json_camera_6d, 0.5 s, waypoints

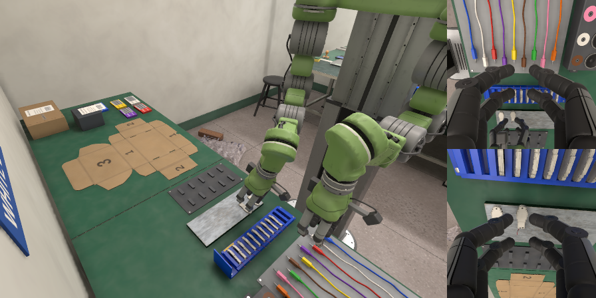R 84 158 753, -20 66 72, -68 44 -59, 20, tips 19 -18 147, 18 18 147, -18 18 147, -18 -18 146. L 214 190 552, -3 81 59, -75 37 -55, 18, tips 19 17 147, 18 -17 146, -18 -17 146, -18 16 146. Base. Camera 636, 2 -81 -59
{"right": {"position": [0.084, 0.158, 0.753], "rotation": [0.706, 0.609, -0.360, -0.679, 0.439, -0.589], "gripper": 0.020, "thumb": [0.019, -0.018, 0.147], "index": [0.018, 0.018, 0.147], "middle": [-0.018, 0.018, 0.147], "ring": [-0.018, -0.018, 0.146]}, "left": {"position": [0.214, 0.190, 0.552], "rotation": [0.665, 0.454, -0.593, -0.746, 0.373, -0.551], "gripper": 0.018, "thumb": [0.019, 0.017, 0.147], "index": [0.018, -0.017, 0.146], "middle": [-0.018, -0.017, 0.146], "ring": [-0.018, 0.016, 0.146]}, "base": [0.000, 0.000, 0.000]}

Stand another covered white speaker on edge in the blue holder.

{"right": {"position": [0.088, 0.164, 0.753], "rotation": [0.647, 0.650, -0.399, -0.732, 0.383, -0.563], "gripper": 0.020, "thumb": [0.019, -0.018, 0.147], "index": [0.018, 0.018, 0.147], "middle": [-0.018, 0.018, 0.147], "ring": [-0.018, -0.018, 0.147]}, "left": {"position": [0.214, 0.190, 0.552], "rotation": [0.665, 0.450, -0.596, -0.746, 0.371, -0.552], "gripper": 0.018, "thumb": [0.019, 0.017, 0.147], "index": [0.018, -0.017, 0.146], "middle": [-0.018, -0.017, 0.146], "ring": [-0.018, 0.016, 0.146]}, "base": [0.000, 0.000, 0.000]}
